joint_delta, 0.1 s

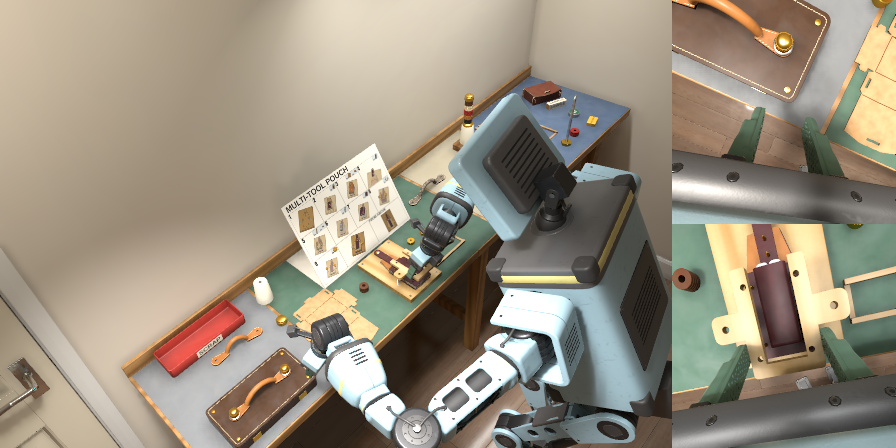R joints 115 15 -95 109 -113 91 108, 473 -13 885, 34 -6 -94, -22 -98 -1, 75. L joints 99 76 -67 104 -103 78 28, 531 453 931, 35 1 -94, 0 -100 0, 41. Torso joints 392. Base. Camera -91 1047 2213, 46 -57 -68, -83 -55 -11

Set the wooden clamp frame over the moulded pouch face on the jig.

R497504498491491489486490 B500500500
